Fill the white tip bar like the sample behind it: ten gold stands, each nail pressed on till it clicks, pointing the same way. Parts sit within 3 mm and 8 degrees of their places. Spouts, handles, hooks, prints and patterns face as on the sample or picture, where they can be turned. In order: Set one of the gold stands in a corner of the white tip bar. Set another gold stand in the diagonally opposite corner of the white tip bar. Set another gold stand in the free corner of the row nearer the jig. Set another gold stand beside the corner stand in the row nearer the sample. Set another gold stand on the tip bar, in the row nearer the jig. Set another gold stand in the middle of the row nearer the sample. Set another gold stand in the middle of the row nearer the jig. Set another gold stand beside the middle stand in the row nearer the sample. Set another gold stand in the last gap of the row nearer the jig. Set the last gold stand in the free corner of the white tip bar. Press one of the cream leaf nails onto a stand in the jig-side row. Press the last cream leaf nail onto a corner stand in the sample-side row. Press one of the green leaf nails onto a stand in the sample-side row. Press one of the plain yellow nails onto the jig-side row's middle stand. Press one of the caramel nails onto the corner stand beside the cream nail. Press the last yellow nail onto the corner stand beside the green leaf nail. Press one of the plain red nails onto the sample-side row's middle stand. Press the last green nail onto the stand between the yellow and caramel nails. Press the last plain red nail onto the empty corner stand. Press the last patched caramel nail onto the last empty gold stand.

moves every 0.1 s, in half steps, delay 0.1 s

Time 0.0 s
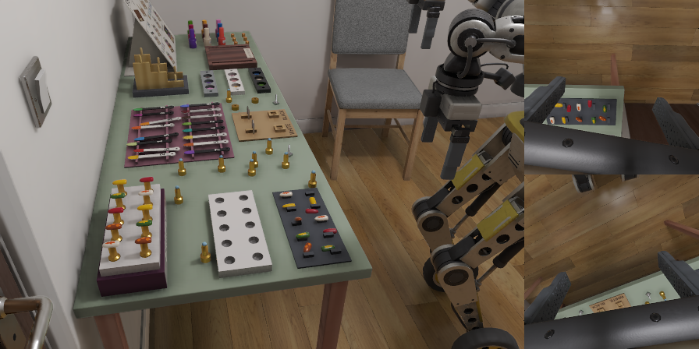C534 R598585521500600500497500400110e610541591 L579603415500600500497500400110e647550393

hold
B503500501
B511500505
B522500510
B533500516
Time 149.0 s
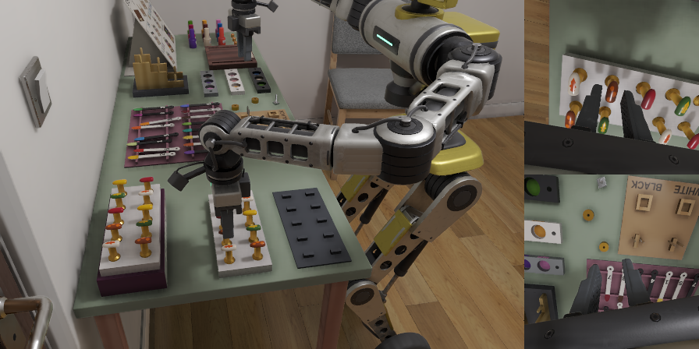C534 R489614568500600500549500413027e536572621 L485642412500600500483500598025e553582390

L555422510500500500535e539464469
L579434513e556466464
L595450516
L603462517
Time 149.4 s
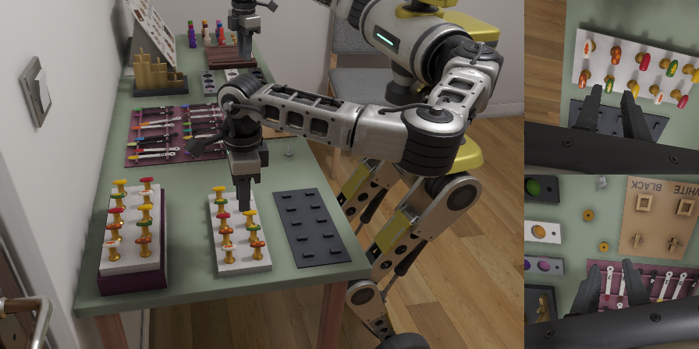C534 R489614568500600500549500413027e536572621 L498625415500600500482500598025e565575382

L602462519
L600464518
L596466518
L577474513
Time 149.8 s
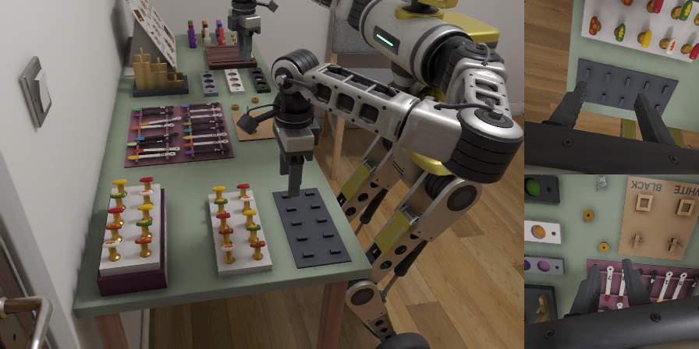C534 R489614568500600500549500413027e536572621 L517618418499600499482500598060e576573378

L553482510
L527492506
hold
hold
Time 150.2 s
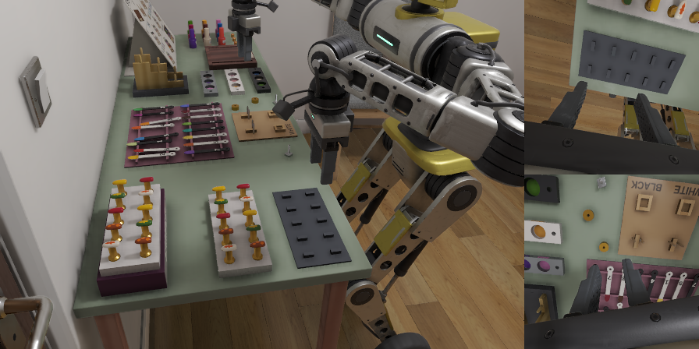C534 R489614568500600500549500413027e536572621 L529614420500600500482500598060e584573375

hold
hold
hold
hold
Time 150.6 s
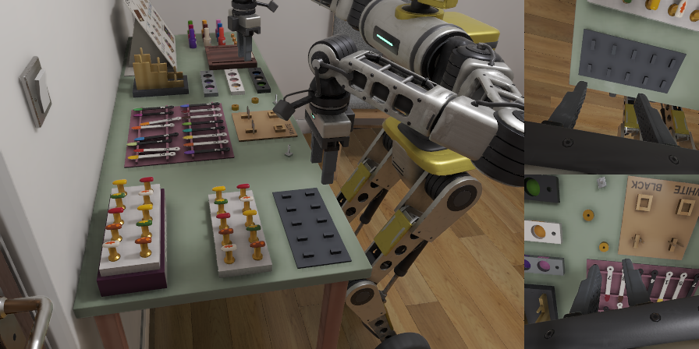C534 R489614568500600500549500413027e536572621 L529614420500600500482500598060e584573375

hold
hold
hold
hold
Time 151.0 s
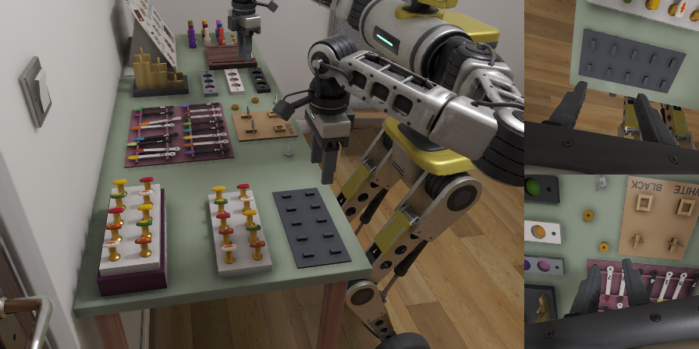C534 R489614568500600500549500413027e536572621 L529614420500600500482500598060e584573375

hold
hold
hold
hold
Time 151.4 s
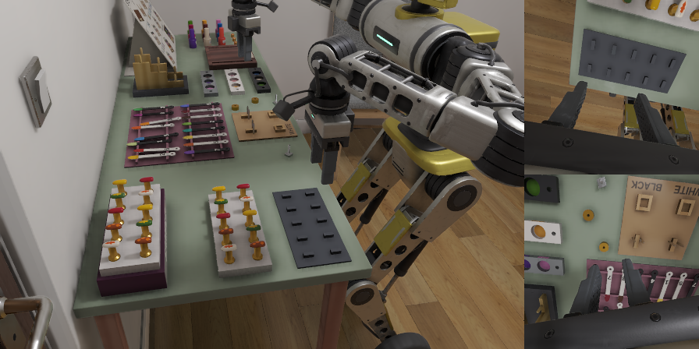C534 R489614568500600500549500413027e536572621 L529614420500600500482500598060e584573375

done
